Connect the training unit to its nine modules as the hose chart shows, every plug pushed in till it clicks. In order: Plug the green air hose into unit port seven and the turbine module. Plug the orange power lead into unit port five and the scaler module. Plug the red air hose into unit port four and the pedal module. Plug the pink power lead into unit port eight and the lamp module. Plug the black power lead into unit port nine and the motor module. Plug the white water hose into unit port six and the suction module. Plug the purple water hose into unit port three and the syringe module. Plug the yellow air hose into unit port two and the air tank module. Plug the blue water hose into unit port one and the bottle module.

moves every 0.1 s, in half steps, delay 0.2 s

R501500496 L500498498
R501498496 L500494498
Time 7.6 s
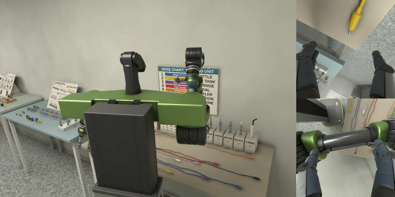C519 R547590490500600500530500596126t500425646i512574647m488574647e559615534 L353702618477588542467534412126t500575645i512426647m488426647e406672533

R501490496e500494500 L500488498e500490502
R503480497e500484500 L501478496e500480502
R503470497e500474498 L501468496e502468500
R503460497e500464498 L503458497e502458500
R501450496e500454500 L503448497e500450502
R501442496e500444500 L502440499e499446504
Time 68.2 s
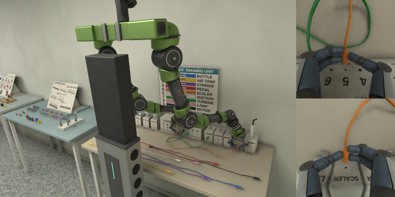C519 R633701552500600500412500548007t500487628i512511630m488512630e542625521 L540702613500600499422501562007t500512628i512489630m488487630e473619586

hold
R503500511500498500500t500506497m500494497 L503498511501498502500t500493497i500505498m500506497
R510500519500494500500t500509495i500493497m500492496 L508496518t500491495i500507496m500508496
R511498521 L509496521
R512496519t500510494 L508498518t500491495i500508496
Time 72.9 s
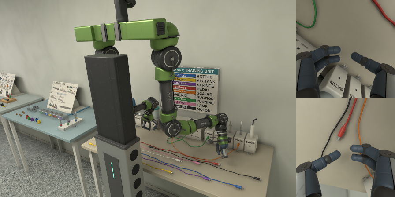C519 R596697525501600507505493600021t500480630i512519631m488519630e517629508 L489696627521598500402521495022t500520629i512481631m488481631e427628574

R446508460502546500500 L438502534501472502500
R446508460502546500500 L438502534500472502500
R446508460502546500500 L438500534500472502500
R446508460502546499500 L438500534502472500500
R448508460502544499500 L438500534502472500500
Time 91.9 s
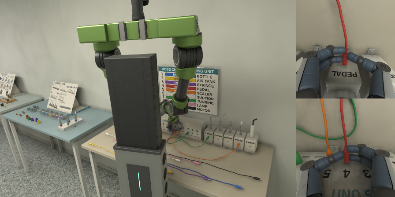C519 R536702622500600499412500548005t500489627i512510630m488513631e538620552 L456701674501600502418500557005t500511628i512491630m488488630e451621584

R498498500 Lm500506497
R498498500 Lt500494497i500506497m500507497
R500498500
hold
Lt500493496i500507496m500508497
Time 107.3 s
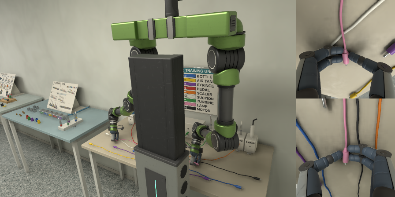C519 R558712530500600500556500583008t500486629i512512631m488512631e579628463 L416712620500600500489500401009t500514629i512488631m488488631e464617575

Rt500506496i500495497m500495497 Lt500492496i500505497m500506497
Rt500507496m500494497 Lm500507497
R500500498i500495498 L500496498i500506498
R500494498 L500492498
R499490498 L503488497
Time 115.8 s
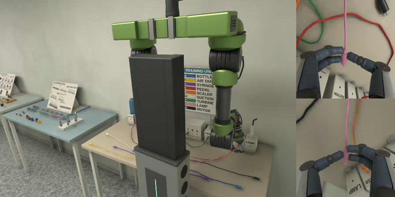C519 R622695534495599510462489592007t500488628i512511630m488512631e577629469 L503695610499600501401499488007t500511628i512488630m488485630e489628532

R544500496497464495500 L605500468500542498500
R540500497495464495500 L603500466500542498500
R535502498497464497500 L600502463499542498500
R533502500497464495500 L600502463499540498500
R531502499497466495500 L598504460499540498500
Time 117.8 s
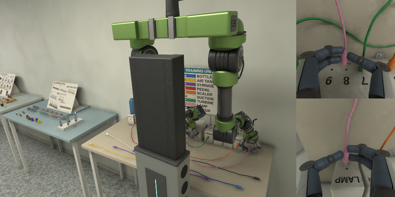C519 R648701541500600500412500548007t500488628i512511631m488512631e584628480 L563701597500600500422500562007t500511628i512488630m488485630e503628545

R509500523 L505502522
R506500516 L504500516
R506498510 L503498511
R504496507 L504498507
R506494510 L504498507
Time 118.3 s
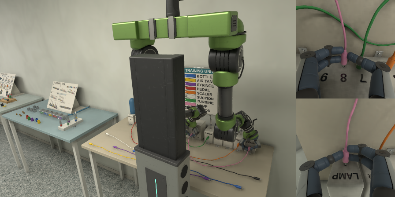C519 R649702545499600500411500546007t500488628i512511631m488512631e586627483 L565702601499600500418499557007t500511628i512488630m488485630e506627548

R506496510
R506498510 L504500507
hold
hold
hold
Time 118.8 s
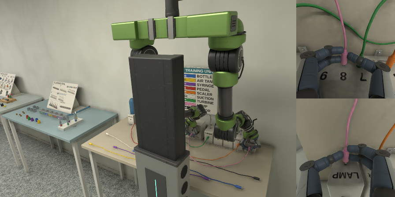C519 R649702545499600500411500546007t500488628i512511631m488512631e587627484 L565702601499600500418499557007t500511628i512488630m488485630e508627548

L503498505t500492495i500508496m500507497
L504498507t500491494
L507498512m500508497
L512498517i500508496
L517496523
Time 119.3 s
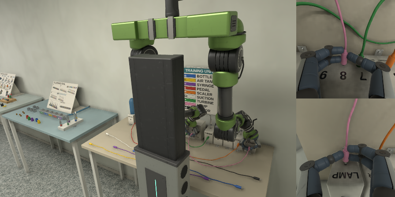C519 R649702545500600500411500546007t500488628i512511631m488512631e587627484 L565701602499600500418499557006t500510628i512488630m488485630e508626549

L520496528
L517496525
hold
L507498512
L503498505
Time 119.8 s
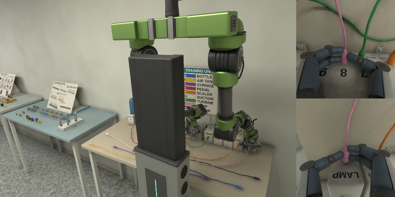C519 R649701545500600500411500546007t500488628i512511631m488512631e587627484 L566701603499600500418499558006t500510627i512488631m488485630e510626550

L499500498
L496500493
L496500493
Lt500493496i500507496m500506497
Li500508496
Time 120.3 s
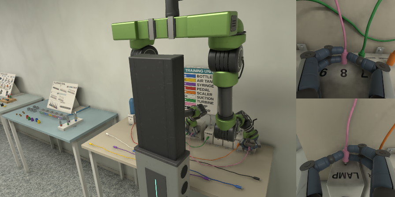C519 R649702545499600500411500546007t500488628i512511631m488512631e587627484 L566701603500600501418499558006t500510627i512488631m488485630e509626549

Lt500492495m500507496
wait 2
R501496502
R499496498
R494498492
R489500485500502500500 L495500495
R486498480498504500500t500504498
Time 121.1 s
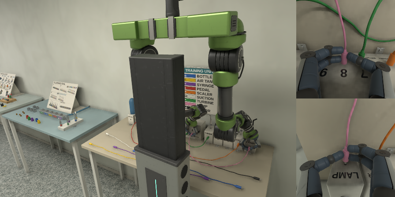C519 R649702545500600500411500546006t500488628i512511631m488512631e586627483 L566701603499600501418499557006t500510627i512488631m488485630e509626549

R488496481500506500500t500503499i500496498m500496498
R491496485500504500500
hold
Rt500504498
hold
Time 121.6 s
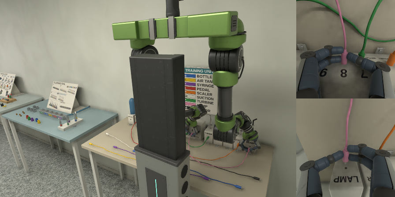C519 R647701542500600500412500548007t500488629i512511631m488512631e584628480 L566701603499600501418499557006t500510627i512488631m488485630e508626549

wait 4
R499496498
hold
hold
hold
R502498509500496500500
R508498518500492498500
R510496519
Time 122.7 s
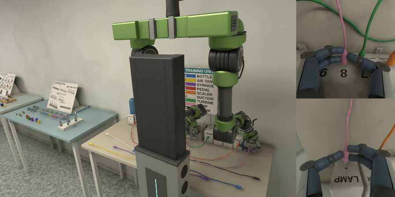C519 R647701542500600500412500548007t500488629i512511631m488512631e584628480 L566701603499600501418499557006t500510627i512488631m488485630e508626549

R509496515
R506496510
R506496508
R504496507
Rt500505498m500495498
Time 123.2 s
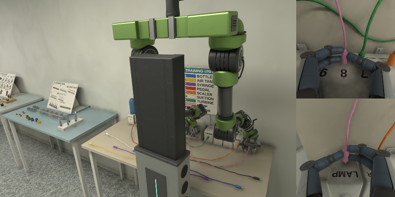C519 R649701545500600500411500545007t500488629i512511631m488512631e586627483 L566701603499600501418499557006t500510627i512488631m488485630e508626549

Rt500505497i500495497
Rt500506497i500494497m500494497
hold
hold
R503496505t500509495i500492496m500492496
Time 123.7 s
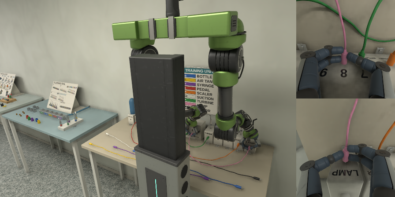C519 R650701546500600500411500545007t500488629i512511631m488512631e587627484 L566701603499600501418499557006t500510627i512488631m488485630e508626549

R504496507t500510494i500491495m500491495
R507496512
R510496517
R515494522
R518492527
R515494524
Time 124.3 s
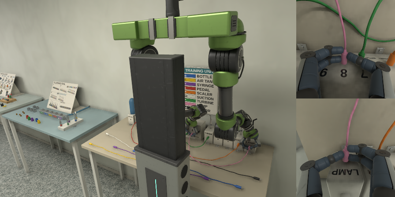C519 R650701547500600499411500545006t500489628i512512631m488511631e588627485 L566701603500600501418499557006t500510627i512488631m488485630e509626549

R512494519
R507494512
R501496504
R497496497
R493496494
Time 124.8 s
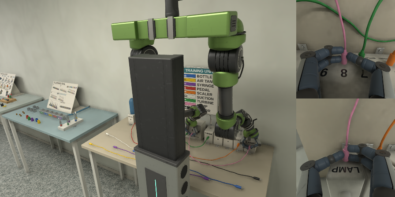C519 R651701548500600499411500545006t500489628i512512631m488512631e589627486 L566701603500600501418499557006t500510627i512488631m488485630e509626549

R493496494
hold
hold
R497498497t500509495 Lt500492496m500507497
R495496497t500505497i500495496m500495497 L497498497t500496498i500505497m500505498
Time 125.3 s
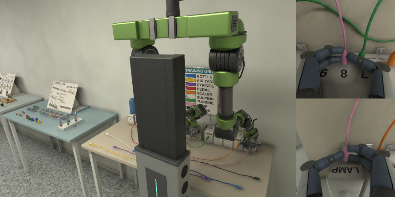C519 R651701547500600500411500545005t500489628i512511631m488511631e587627485 L566701603499600501418499557006t500510627i512488631m488485630e508626549

R492488492t500497500i500502498m500502499 L494490490t500504501i500498499m500499500
R486478480500502500500t500492501i500507499m500507500 L488478483500498500500t500509502i500494500m500496501
R483470467500508500500t500492502i500509501m500508501 L475470475499492498500t500510502i500493500
R482470456500516502500i500506501 L461470474499484498500
R485478451501528502500m500503500 L448478479499476498500t500503500i500498500
R486490447501536502500t500499500m500501500 L438488485499468498500
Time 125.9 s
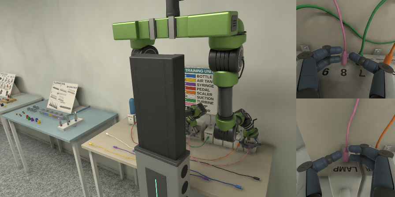C519 R649698544500600500411500547017t500482629i512516630m488516630e585628482 L564699600499600500417499556017t500517629i512483630m488483630e506627547

R489498446501542502500 L433496490499462498500
R490500442501544502500 L430498491499460498500
R490500442501546502500 L431500489499460496500
R488500441501546502500 L429500489499460494500
R488502441501544502500 L429500489498458491500
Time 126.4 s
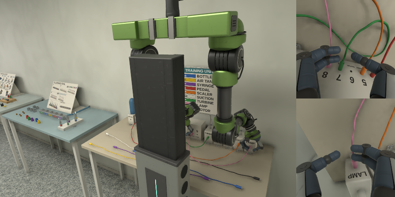C519 R646695532499600502429498571022t500480630i512519630m488519631e581628475 L550696597502600499405502532022t500520629i512481630m488482631e494628541

R490504442501544502500 L429502489498458489500
R490506442501544502500 L429502489499460487500
R490504442502546500500 L429504487500460490500
R488504441502546500500 L429504489500460492500
R488506441502544500500 L429506489501460496500
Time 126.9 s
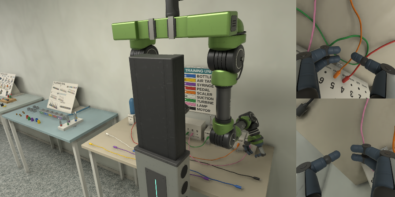C519 R644696520498600504455495589022t500480630i512519630m488519631e579629471 L536696595509600500401509504022t500520629i512481630m488482631e487628534

R490508442504544501500 L429508489500460498500
R490508442504544501500 L431508489500460500500
R488510441502544500500 L431508489500460500500
R488510441502544500500 L431508489502460500500
R488510441502546500500 L429510487500460502500
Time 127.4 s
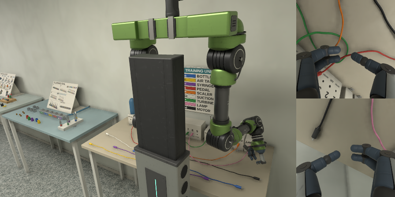C519 R642698506500600508492492599022t500480630i512519630m488519631e573628467 L519698593513599504406514470022t500520629i512481630m488482631e482627524

R490510442502546499500 L429510487500460502500
R488510441502544499500 L429510489499460504500
R487510443502544499500 L431510489499460504500
R489508444502542500500 L433510488499460504500
R491506446502542500500 L435508488500462502500
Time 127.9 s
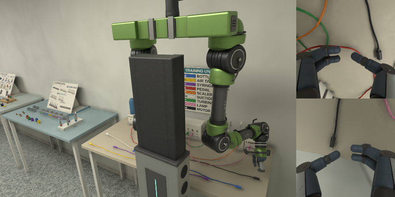C519 R639700494503599510526490596022t500480630i512519630m488519631e567628465 L503700591510599507419513442022t500520629i512481630m488482631e484626517

R492504451502538499500 L441504490500466500500
R490504456502534499500 L447502491502470500500
R492502467500526498500 L458502494502476500500
R496500476500518498500 L470502495502484500500
R497500487500510500500 L484500496
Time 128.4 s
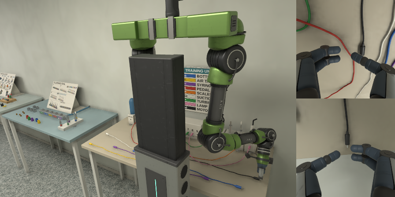C519 R637702483506599510551488585022t500480630i512519630m488519631e563627465 L491701589508599509436512424022t500520629i512481630m488482631e488625513

L492500498500496502500
hold
hold
hold
hold
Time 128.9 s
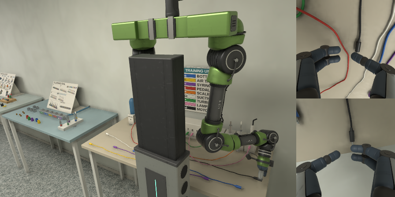C519 R637702480507599510558488580022t500480630i512519630m488519631e562627466 L487702588507599510442512420022t500520629i512481630m488482631e490625513

hold
hold
R500500500
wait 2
B500498505
B500494517
L500498498 B500490529
B500489531
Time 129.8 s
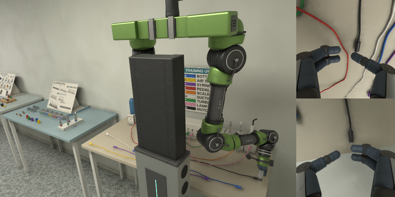C519 R638702483507599510556488582022t500480630i512519630m488519631e563627466 L485702587506599510444512418022t500520629i512481630m488482631e490625511

B500493519
hold
hold
hold
hold
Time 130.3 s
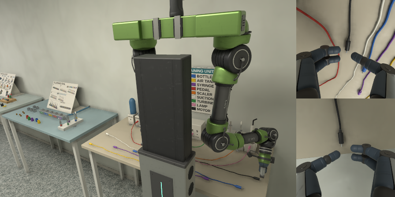C519 R641702487506599511551488585022t500480630i512519630m488519631e567627467 L483701582505599511449512415022t500520629i512481630m488482631e491625508

hold
hold
R491510502498502501500 L508508494498500501500
R480518507495504505500 L513520491493502504500
R467530510490506506500 L515532489488502505500
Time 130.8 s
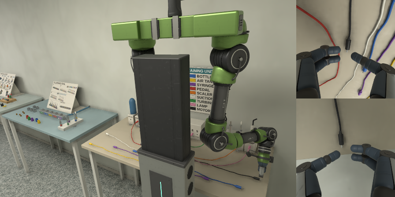C519 R640702487506599510552488585022t500480630i512519630m488519631e567627467 L483702582505599510449512415022t500520629i512481630m488482631e491625508

R464536512488506507500 L515540489486502507500
R473538510488504507500 L510538492488500505500
R486532505490502506500 L505532495491500504500
R496526501495502505500 L500524498495500503500
R499518498497500503500 L500516500
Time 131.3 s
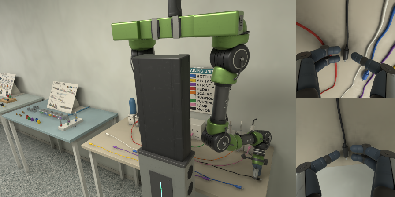C519 R634709489502600502555497584022t500480630i512519630m488519631e569627466 L485709580501600502448502415022t500520629i512481630m488482631e489626512

R498510500 L500508498498500501500
R498504500
L499500498500500500500
L498500500t500500501
hold
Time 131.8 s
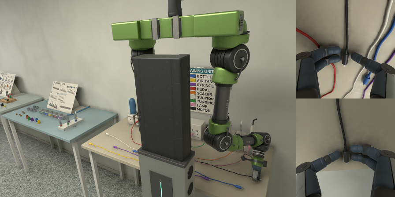C519 R634712489500600500555500583021t500481629i512519630m488519631e571628467 L485712580500600500447500415021t500520629i512481630m488482631e489627515

L500500500
R500502500 L500498498
Rt500499502
hold
hold
L500500498
L500502498
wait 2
Rt500503501i500496500m500496500 Lt500496500i500504500m500504500
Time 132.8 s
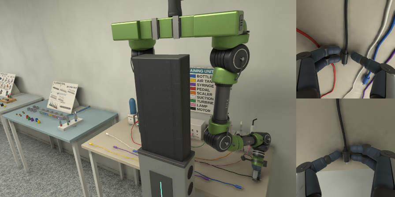C519 R634712489500600500555500583021t500481629i512519630m488519631e571628467 L485712580500600500447500415021t500520629i512481630m488482631e489627514

Rt500505500i500495500m500495500 Lt500495500i500505500m500505500
Ri500495500m500495500 L500502500t500495500i500505500m500505500
Rt500505500i500495500m500495500 Lt500495500i500505500m500505500
Rt500504501i500495500m500495500 Lt500495500i500505500m500505500
Rt500499501i500495500m500499500 Lt500501500i500505500m500500499
Rt500501500i500499500m500498499 Lt500499500i500501500m500502499
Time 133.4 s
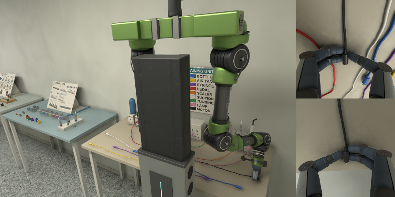C519 R634712489500600500555500583010t500486629i512513631m488514631e571628467 L485712580500600500447500415009t500513629i512487631m488487631e489627514

Rt500503498i500498498m500496497 Lt500497498i500502498m500504498
Rt500506497i500497497m500495497 Lt500493497i500504497m500506497
Rt500506496i500496497m500495497 Lt500492496i500505497m500507497
Rt500506497
R500498500 L500498500
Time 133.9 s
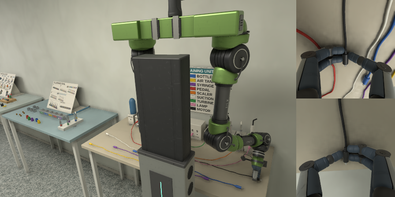C519 R634712489500600500555500584008t500487628i512511630m488513631e571628467 L485712580500600500447500415007t500513629i512489630m488488631e489627514

R498494500502500499500 L500494500
R498490500 L502490500502500499500
R496488501505500497500 L502486500505500497500
R493484502505500495500 L507484498505500495500
R488478505510500494500 L513478497507500496500
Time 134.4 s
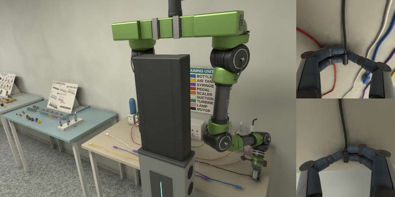C519 R634711490501600501555499584007t500487628i512511630m488512630e571628467 L486711580500600501447501415007t500512629i512489630m488488631e489626514

R480468514512498493500 L527468500512502493500
R476460523515494491500 L540460504515506491500
R479462534512484493500 L554462515515516491500
R491468543509474496500 L561468527513526491500
R504476550505466497500 L562476534508536492500
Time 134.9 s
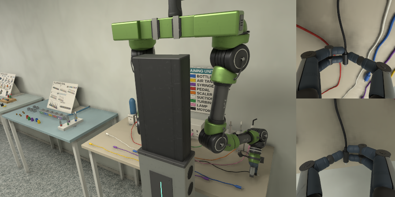C519 R630704494506599510551488585007t500487628i512511630m488512630e563626462 L493704581506599510445511418007t500512629i512489630m488488631e486625508

R511480554504462499500 L561480536506540493500
R515484555502460499500 L558484531503542497500
R515484555502460500500 L557484526500542498500
R513484555500460500500 L554486522500542498500
R511484554498460500500 L555484520500540498500
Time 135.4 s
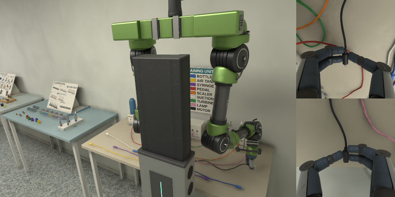C519 R632700505504599514528485595007t500487628i512511630m488512630e567627461 L505699588512599512426517435007t500512629i512489630m488488631e483626512

R508486553498458500500 L553486517500540500500
R504486552496458499500 L556486514500542500500
R500488551494460499500 L557488512500542502500
R497490553494460499500 L559490510500542502500
R493492552496460499500 L560492507499540504500
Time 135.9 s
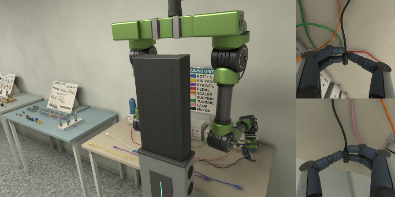C519 R634696518500599512494488599007t500487628i512511630m488512630e576628465 L519696592515599506408517465007t500512629i512489630m488488631e483627521

R490492551500460500500 L561492505499540504500
R484494548504460501500 L562494501499540506500
R480494547506460501500 L562494499498540508500
R476496546506460501500 L563496495500540510500
R472498547506460501500 L564498491500540510500
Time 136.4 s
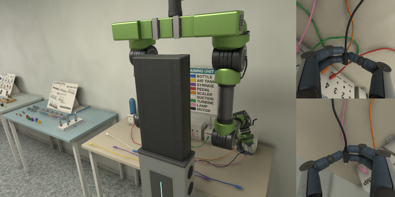C519 R632695529497599511464489593007t500487628i512511630m488512630e580628468 L533695593512599501401512496007t500512629i512489630m488488631e487628529

R468500546504462501500 L565500487502540511500
R466500547504462501500 L565500485502540511500
R464502547505462503500 L566502483503540511500
R462502546505460503500 L565502479502540509500
R460502546505460503500 L565502477503540505500
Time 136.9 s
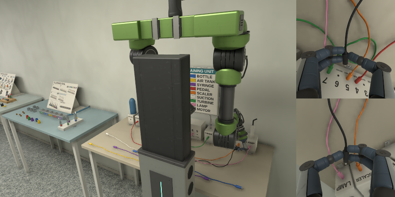C519 R625695540492599512438486577007t500487628i512511630m488512630e581629470 L547695591503600499404503526007t500512629i512489630m488488631e494628536

R460502546503460503500 L567502479501542502500
R461506550503462503500 L570506482500540500500
R468510554503464503500 L570510490500538500500
R486516556503472503500 L562518507500528498500
R503522554503480503500 L552522523500520498500
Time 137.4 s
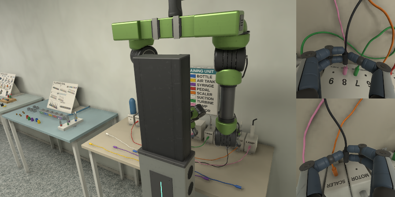C519 R617696550487598511420483557007t500487628i512511630m488512630e582629472 L561696587500600500415500552007t500512629i512489630m488488631e499628538

R511522546 L538522530
R513518532 L524518527
R508510516 L513510515
hold
L498500500
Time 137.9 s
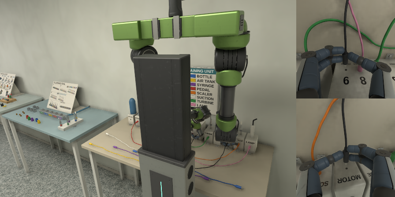C519 R618701561484598511414481547007t500487628i512511630m488512630e585628482 L571701592500600500421500562007t500512629i512489630m488488631e510626543

L496498499500500500500
hold
R500500500
R500500500
R500500500t500507497i500495498m500494497 L500500500t500493496i500506497m500507496
